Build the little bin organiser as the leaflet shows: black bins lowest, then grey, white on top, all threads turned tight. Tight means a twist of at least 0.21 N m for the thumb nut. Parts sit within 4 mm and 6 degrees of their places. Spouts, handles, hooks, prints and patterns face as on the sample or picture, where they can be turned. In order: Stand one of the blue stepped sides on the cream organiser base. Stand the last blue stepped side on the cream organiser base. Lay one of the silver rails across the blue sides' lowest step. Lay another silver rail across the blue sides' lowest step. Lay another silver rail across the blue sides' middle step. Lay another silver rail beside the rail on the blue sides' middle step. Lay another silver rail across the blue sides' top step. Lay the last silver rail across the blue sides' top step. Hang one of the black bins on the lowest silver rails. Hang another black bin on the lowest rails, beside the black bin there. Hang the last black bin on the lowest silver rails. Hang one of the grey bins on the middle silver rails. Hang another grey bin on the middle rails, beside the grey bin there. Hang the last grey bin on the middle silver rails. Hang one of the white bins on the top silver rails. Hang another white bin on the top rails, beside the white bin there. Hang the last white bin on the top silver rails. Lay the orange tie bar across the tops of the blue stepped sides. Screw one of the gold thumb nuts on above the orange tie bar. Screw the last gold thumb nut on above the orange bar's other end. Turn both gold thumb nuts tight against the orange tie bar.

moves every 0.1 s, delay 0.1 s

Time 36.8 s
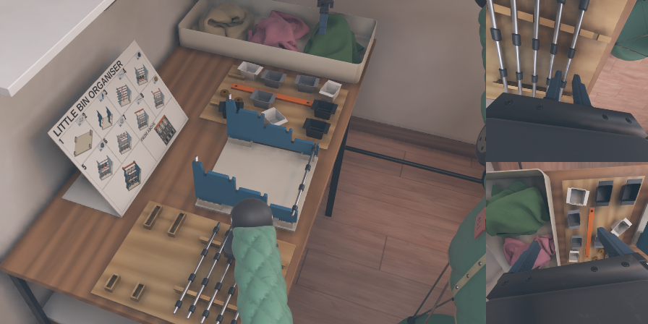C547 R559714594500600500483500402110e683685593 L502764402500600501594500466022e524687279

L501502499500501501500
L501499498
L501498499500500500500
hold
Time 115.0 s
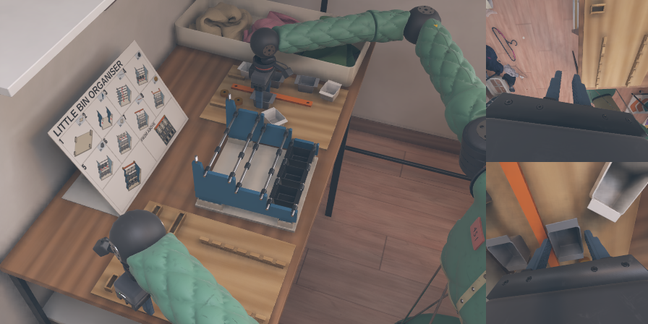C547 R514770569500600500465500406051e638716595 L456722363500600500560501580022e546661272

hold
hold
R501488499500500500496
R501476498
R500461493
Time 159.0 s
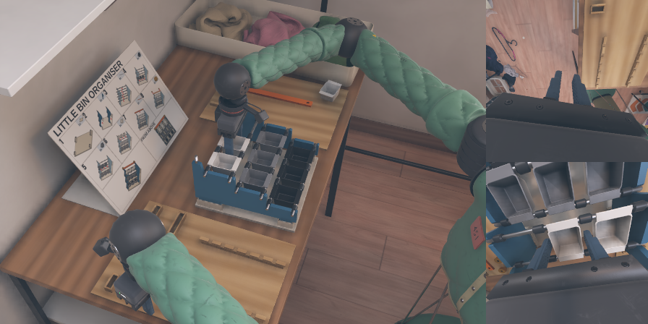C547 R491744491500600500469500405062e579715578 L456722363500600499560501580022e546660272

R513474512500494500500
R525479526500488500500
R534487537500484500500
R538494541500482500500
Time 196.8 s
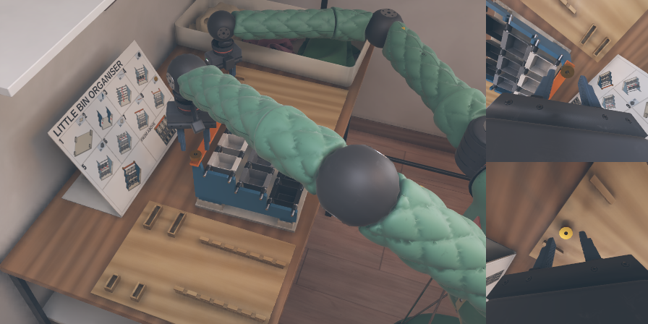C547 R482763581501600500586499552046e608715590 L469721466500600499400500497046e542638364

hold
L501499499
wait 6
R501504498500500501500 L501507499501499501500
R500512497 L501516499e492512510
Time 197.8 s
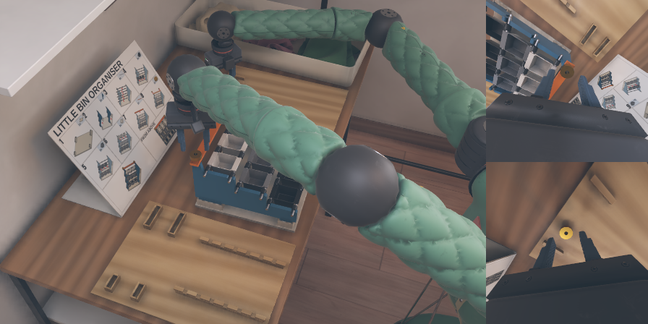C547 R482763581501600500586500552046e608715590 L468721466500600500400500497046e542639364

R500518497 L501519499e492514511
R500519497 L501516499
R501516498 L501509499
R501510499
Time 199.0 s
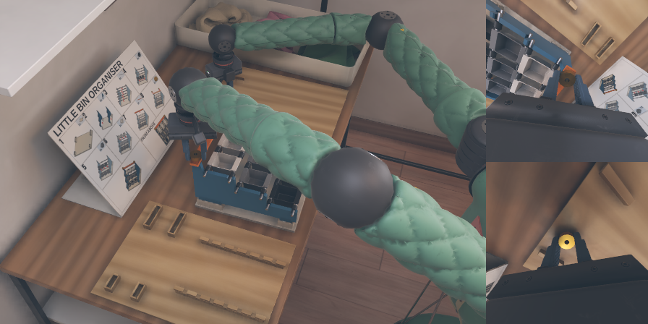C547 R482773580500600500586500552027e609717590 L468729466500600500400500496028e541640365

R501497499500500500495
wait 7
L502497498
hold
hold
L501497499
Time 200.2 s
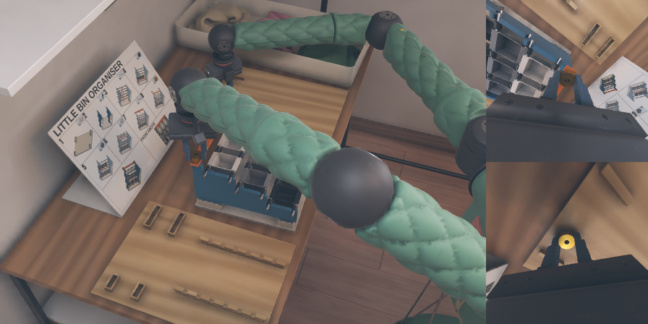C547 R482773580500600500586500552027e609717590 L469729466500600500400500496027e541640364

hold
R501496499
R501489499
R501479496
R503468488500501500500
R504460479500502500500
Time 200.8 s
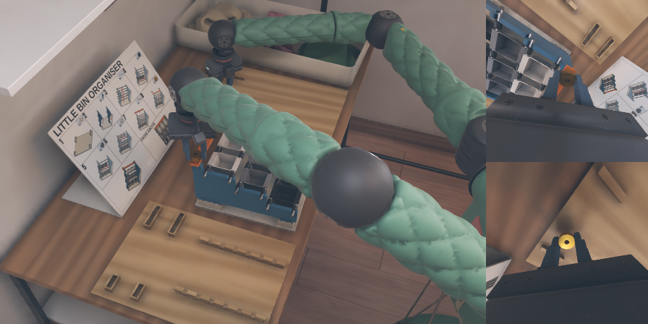C547 R482766578500600500586500551027e609716590 L468729466500600500400500496027e541640364

R505457471500502500500
R505457465500502500500e488491496
R505459461500503500500
R505460461500503500500
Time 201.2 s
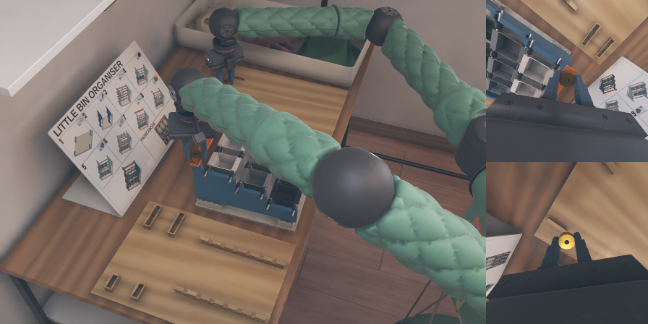C547 R484749565499600500588500548027e607712590 L468729466500600500400500496027e541640365

R506461459500503500500
R506464459500503499500
R507464457500503500500
R507465457500503500500e482490493
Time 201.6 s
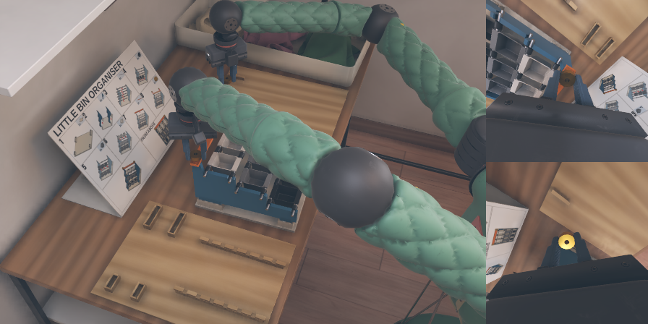C547 R486734548499600501590500544027e602710588 L468729466500600500400500496027e541640365

R506467457499503500500
R506468456499503500500
R506473459500503500500
R506479463500502500500
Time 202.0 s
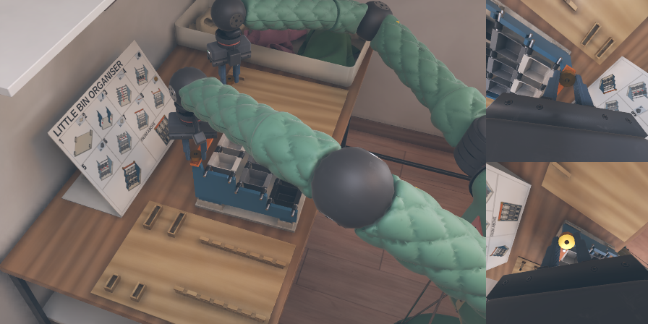C547 R489722531499600501592501540027e596705585 L469729466500600500400500496027e541640365

R505490472500502499500
R504500481
R502507491
R501509496
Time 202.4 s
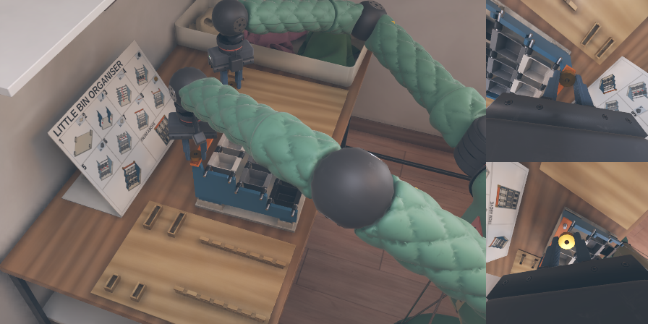C547 R490722522500600501592500538027e593705584 L469729466500600500400500496027e541640365

hold
R501501499
Re498499499
hold
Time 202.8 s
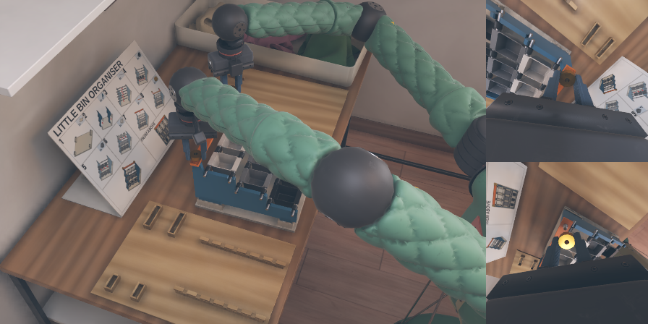C547 R490724522500600500592500539027e593705584 L469729466500600500400500496027e541640365

hold
hold
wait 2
R501498500
R500499502
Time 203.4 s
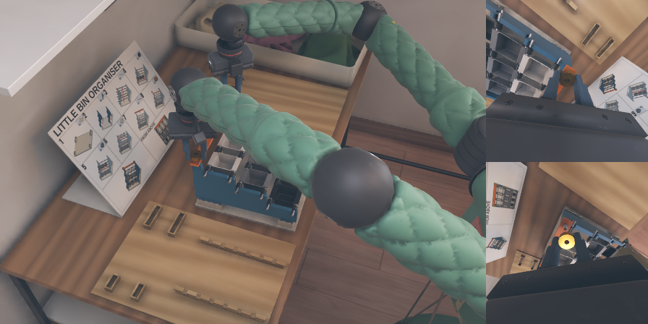C547 R490724522500600501592500539027e593705584 L469729466500600500400500496027e541640365

R499499504
R499500504
R499500504
R500500504499500500500
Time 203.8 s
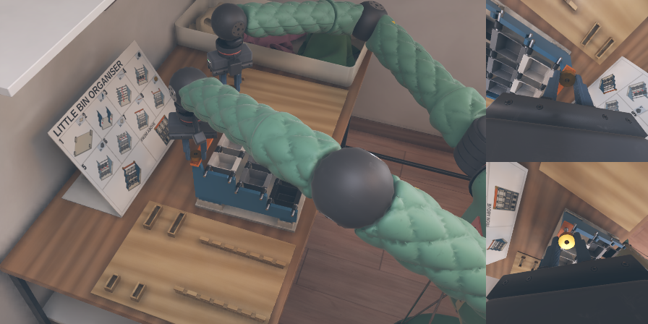C547 R489725524500600501592500539027e594705584 L469729466500600500400500496027e541640365

R500500504
R500502502
R500503500
R501504499
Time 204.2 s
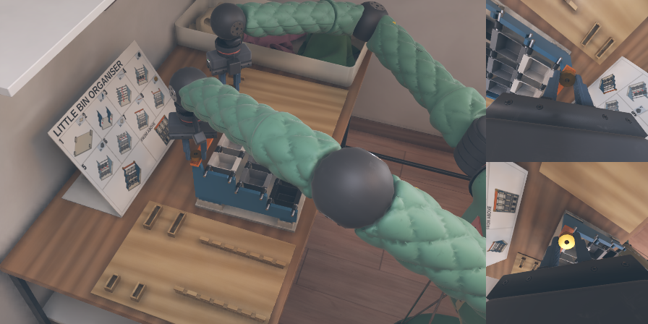C547 R488726526500600500592500539027e594706584 L469729466500600500400500496027e541640365

R501504499
R501504498
R501498499
hold
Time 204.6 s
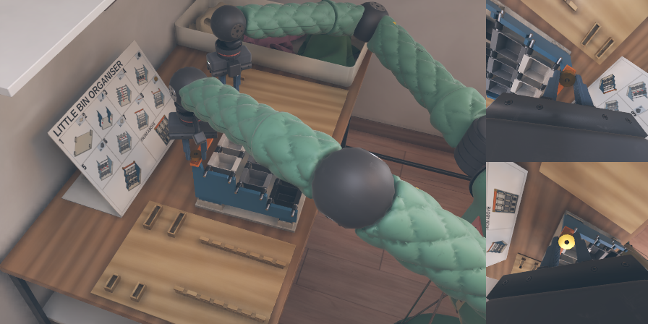C547 R488727526500600500592500539027e594706585 L469729466500600500400500496027e541640365

hold
hold
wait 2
R502493495
R504489492
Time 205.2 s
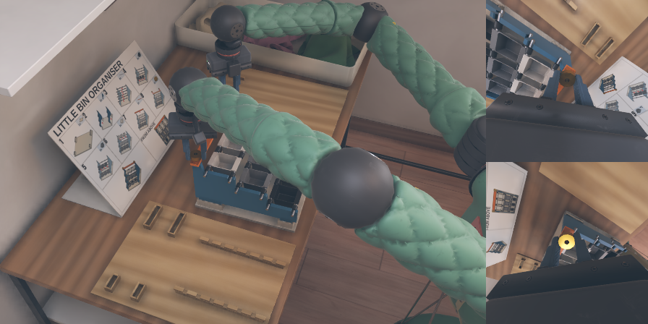C547 R488727526500600500592500538027e594706584 L469729466500600500400500496027e541640365

R504489491501500501500
R504493491
R503496494
R502497497
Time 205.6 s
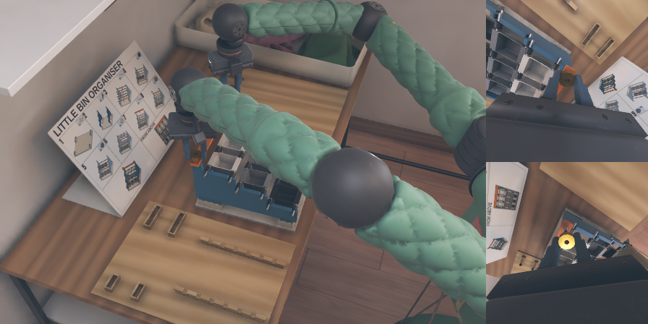C547 R490724522499600500592501539027e593705584 L469729466500600500400500496027e541640365

hold
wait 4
R501499500
R500500502
R499500504
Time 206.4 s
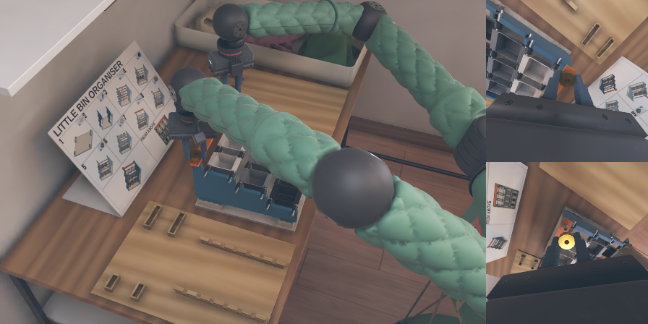C547 R490724523499600500592500539027e593706584 L469729466500600500400500496027e541640365

R499500504
R499500504500500499500
R500500504
R500501503
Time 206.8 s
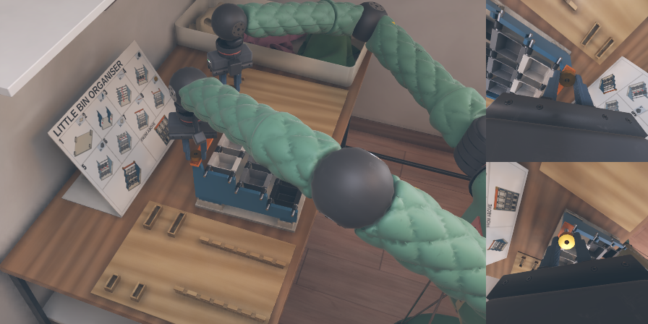C547 R489725525500600500592500538027e593706584 L469729466500600500400500496027e541640365

R500502501
R501503500
R501503499
R501504499
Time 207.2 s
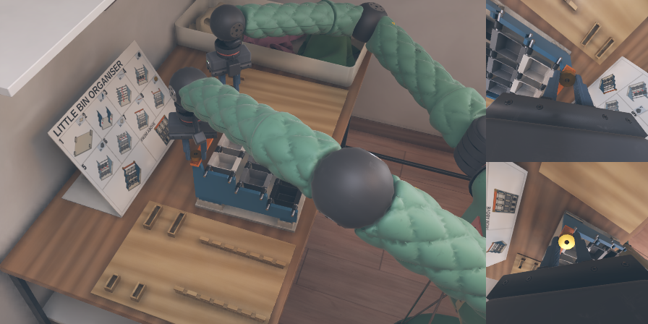C547 R488727526500600500592500538027e594707584 L469729466500600500400500496027e541640365

R501505498
R501498499
hold
hold
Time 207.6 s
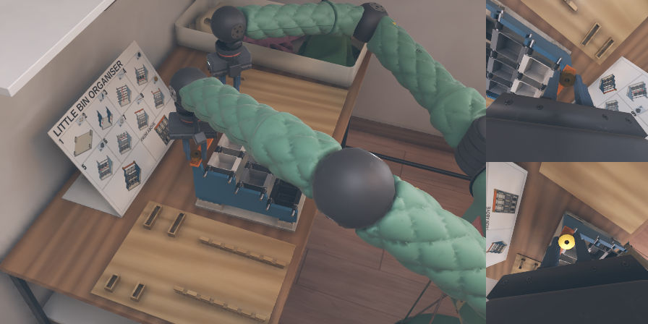C547 R488727526500600500592500538027e594707584 L469729466500600500400500496027e541641365

hold
hold
hold
R502493496
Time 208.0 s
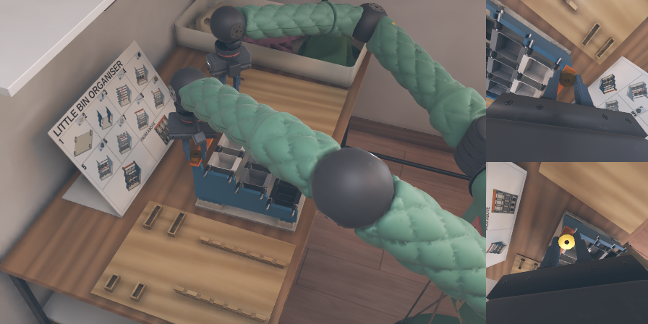C547 R488727526500600500592500538027e594707584 L469729466500600500400500496027e541640365

R503489493
R504489491500500501500
R505492491
R504495494
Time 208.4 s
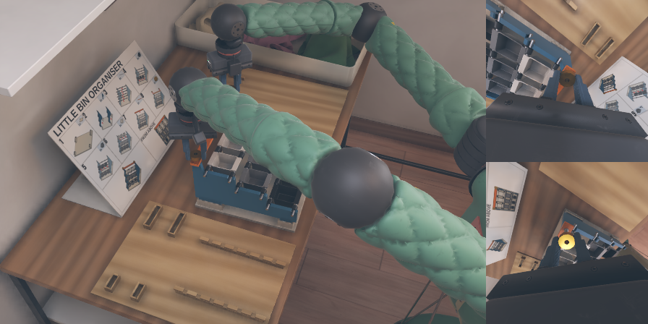C547 R489724523500600500592500538027e593706584 L468729466500600500400500496027e541640365

hold
hold
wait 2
R501497498
hold
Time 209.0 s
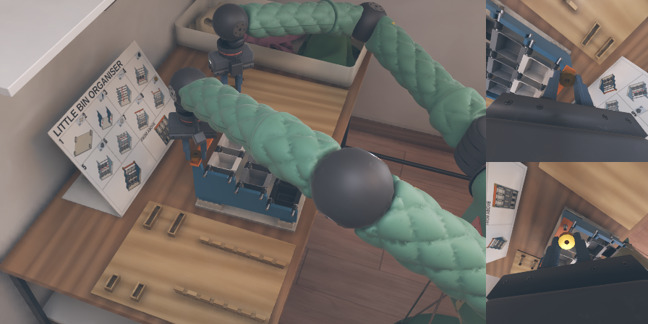C547 R490724523500600500592500538027e593706584 L469729466500600500400500496027e541640365

hold
hold
R501499500
R500500502
R499500504
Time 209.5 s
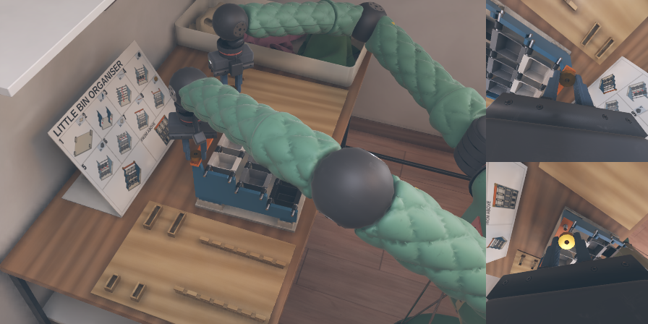C547 R490724523500600500592500538027e593706584 L469729466500600500400500496027e541640365

R499500504
R499501504
R499501504
R499501503
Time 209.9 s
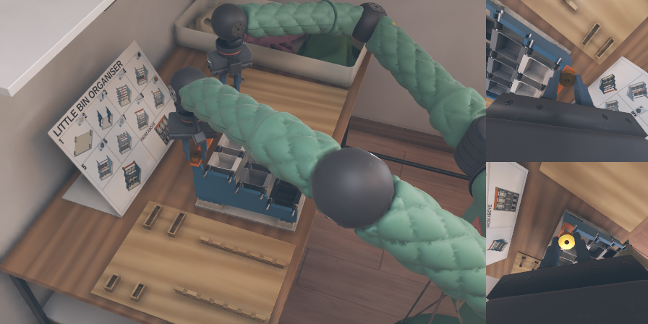C547 R489725525500600500592500538027e594707584 L469729466500600500400500496027e541640365

R500502500
R501504499
R502504499
R501504499
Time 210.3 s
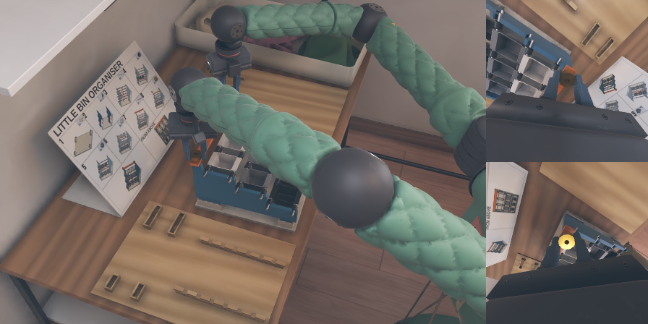C547 R488727526500600500592500538027e594707585 L469729466500600500400500496027e541640365

R501504499
R501504499
R501503499
R501501498
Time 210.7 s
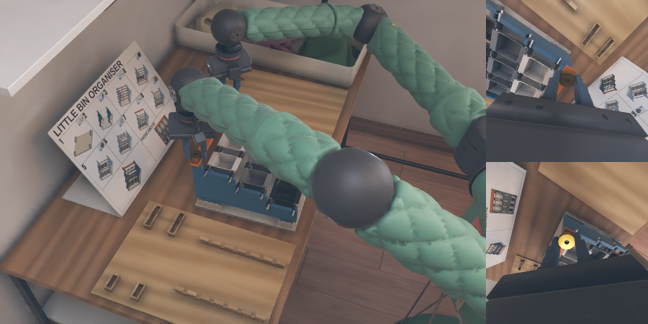C547 R488730526500600500592500538027e595708585 L469729466500600500400500496027e541640365

hold
hold
hold
R501499499499512500500 L502498499500513500500
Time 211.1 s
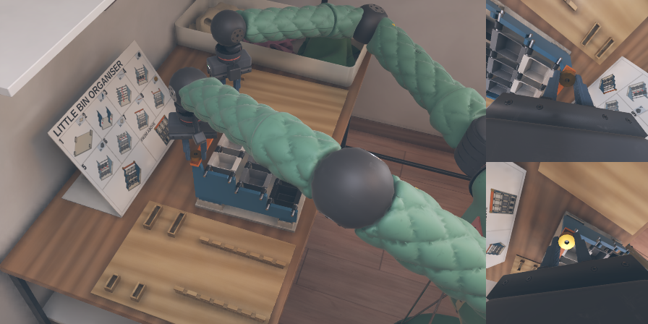C547 R488730525500600500592500538027e594708585 L469729466500600500400500496027e541640365

R501499499499526500500 L502498499500527500500
R501500498500541500500e498498499 L501499498500541500500
R501500498500551500500 L501499498500550500500
R501500499500556500500 L501498499500555500500
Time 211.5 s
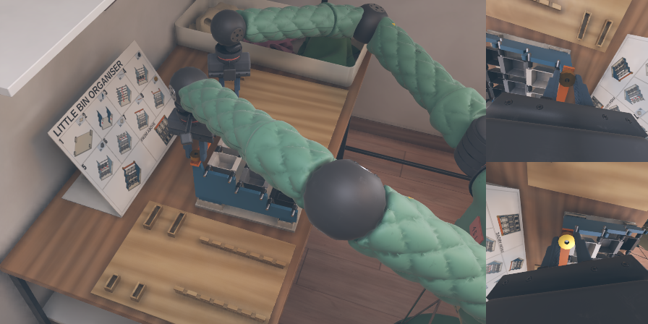C547 R488730525500600500599500486027e595707585 L469729466500600500413500549027e536646360

R502500499500556500500 L501498499500556500500
R502500499500557500500e497501499 L501498499500557500500
R502500499500557500500 L501499499501557500500
R502500499500557500500 L502499499501557500500
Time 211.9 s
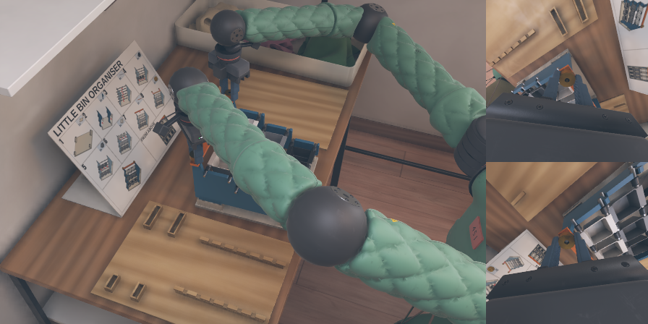C547 R488730526500600500559500419027e595707585 L469729466500600500475500597027e531654356

R502500499500558500500e498499499 L501499499500558500500e488527502
R502500498500557500500 L501498499500557500500
R502500499500558500500 L501497500500557500500
R502500498500558500500 L501497499501557500500
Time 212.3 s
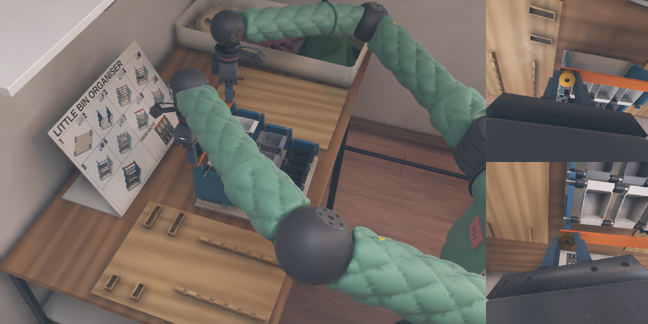C547 R488730526500600500481500402027e595707585 L469729466501600500554500584027e527662353

R502500498500558500500e497499499 L501497499501557500500e491522504
R502500498500557500500 L501497499501557500500
R503500498500556500500 L502497500501556500500
R502500498499557500500 L501498500501557500500
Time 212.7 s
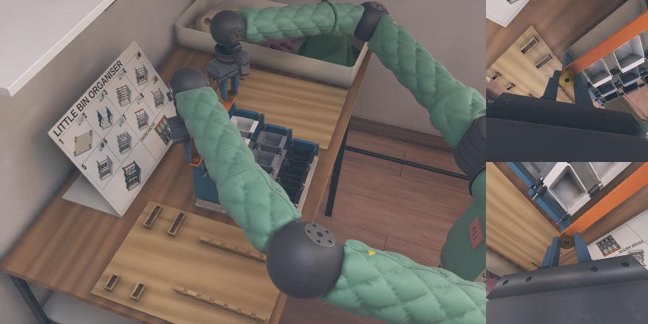C547 R488730526500600501415500448027e595706585 L469729466500600499599500517027e524668351

R502500498499557500500e498498499 L501498499500557500500
R502500498500557500500 L502498499500557500500
R502500498500555500500 L502498499500557500500e495517508
R501500498500547500500 L501498499500558499500
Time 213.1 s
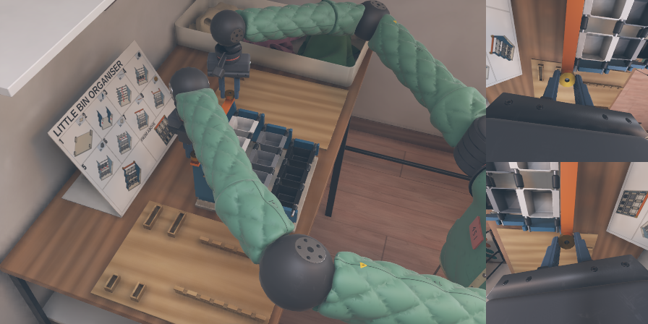C547 R488730526500600500403500526027e595705585 L469729466500600499579500439027e522674350

R501499498500535500500 L501498500500557500500
R501499498500520500500 L501498500500556500500
L502498499500557500500
L502498499500558500500e497513507
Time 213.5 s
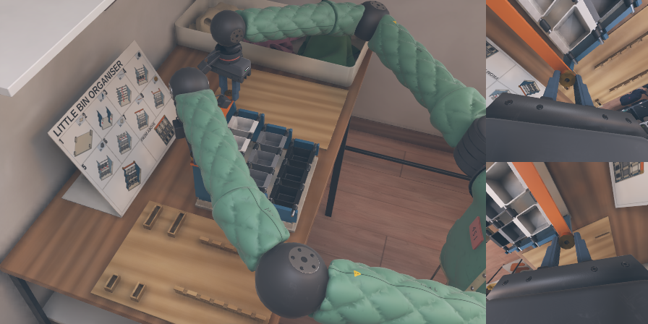C547 R488730526500600500417500556027e595705585 L469729466500600499510499400027e520679349

L502498499500556500500
L501498499500547500500
L501498499500536500500
L501498499500519500500
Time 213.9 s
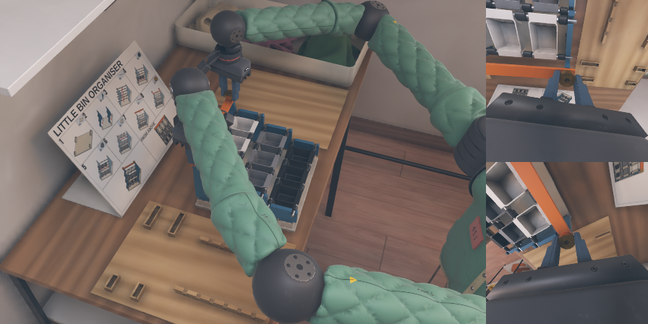C547 R488730526500600501417500556027e595705585 L469729466499600500445499417027e519682349

L502498499500507500500
hold
hold
R501498499500500500500
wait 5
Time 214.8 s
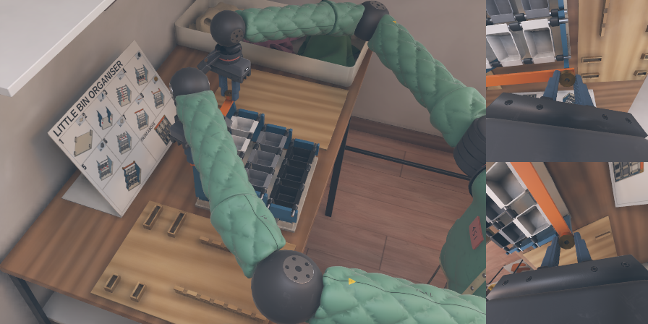C547 R488730526500600500417500556027e595705585 L469729466499600500440499420027e519682349

hold
hold
R501498499500500500511 L501498499500500500511
hold
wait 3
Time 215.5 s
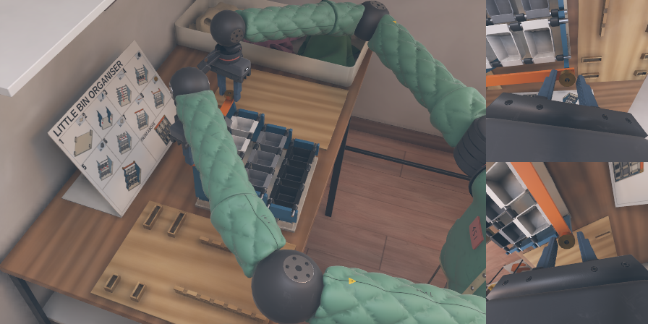C547 R488730526500600500417500556038e595705585 L469729466499600500440499420038e519682349

R501499499500493500500 L501499499500493500500
R501499499500481500500 L502498499500481500500
R501499499500467500500 L502498499500468500500
R501499498500455500500 L501498499500457500500
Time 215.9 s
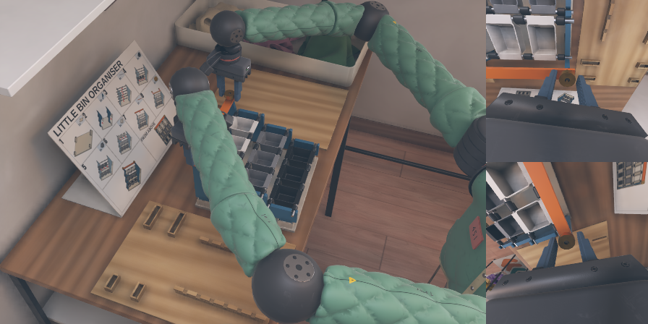C547 R488730526500600500406500533038e595706585 L469729466500600499461499408038e519681349

R501499498500447500500e497502499 L501498499500450500500
R501498499500445500500 L501498499500447500500
R501497499500446500500 L502498499500448501500e503494508
R501498499500446500500 L502498499501449501500
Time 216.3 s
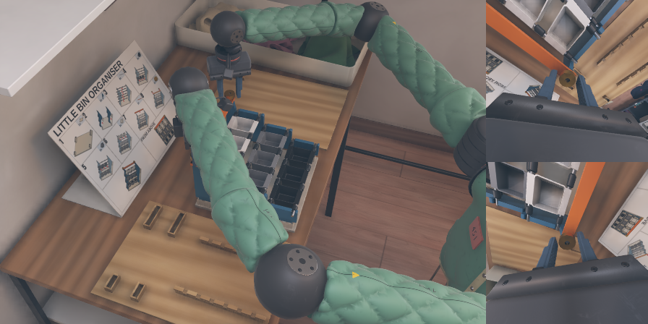C547 R488730526500600500409500458038e595706585 L469729466500600499534499406038e520678350

R501498499500446500500 L501498498500449500500
R501498499500445500500e497502499 L501498498500447500500
R501498499500446500500 L501498499500448500500
R502498499500446500500 L501499499500448500500e504493510
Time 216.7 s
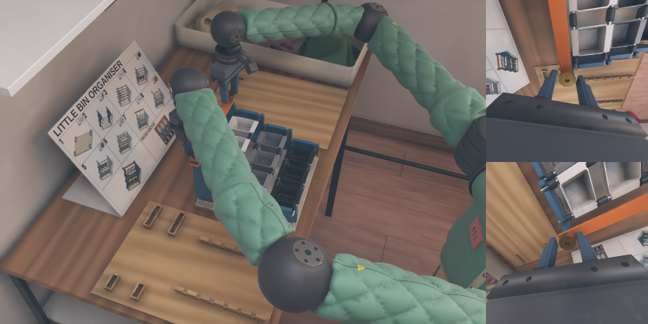C547 R488730526500600500466500406038e595707585 L469729466501600499589499454038e522674350

R501498499500446500500 L501498499500448500500
R501498499500445500500 L502498499500448501500
R501498499500446500500e495502498 L502498499500448501500
R501498499500446500500 L501498499501448500500
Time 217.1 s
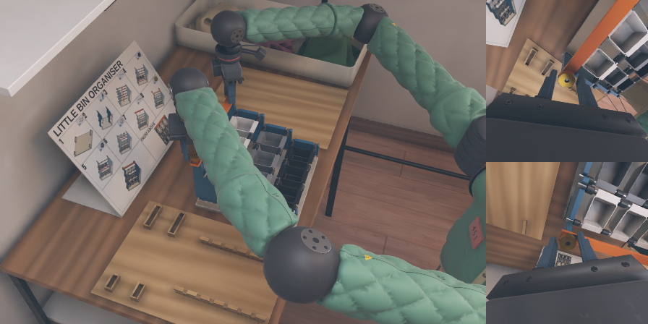C547 R488730526500600500542500409038e595708585 L469729466501600499596500527038e524668351

R501497499500445501500 L501498499500448500500
R501499498500446500500e495502498 L501498499500448500500
R501498499500446500500 L501498499500448500500
R501498499500446500500 L501498498500449500500e506490513
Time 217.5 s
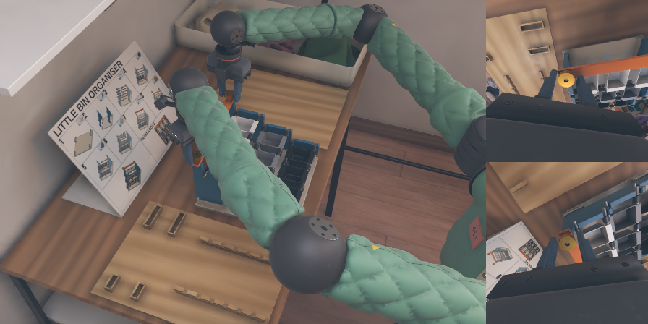C547 R488730525500600499594500465038e595708585 L469729466501600500552499585038e526663352

R501498499500445501500 L501498499500447500500
R502498499500446501500e497502499 L501498500500448501500
R502498499500445500500 L501499499500448501500
R501498499501446500500 L501498499500448500500
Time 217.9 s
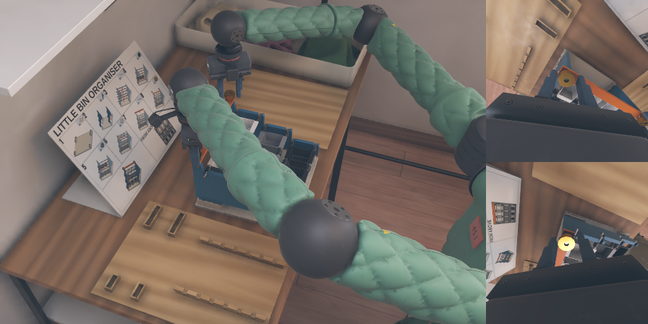C547 R488730526500600499590500543038e595708585 L469729466500600500479499598038e530655355

R500499498501446500500e495502498 L501498498500448500500
R501498499500445501500 L501498499500448500500
R501497499500446500500 L502498499500449500500
R502498499500445500500e496501498 L501498499500448500500e510491521
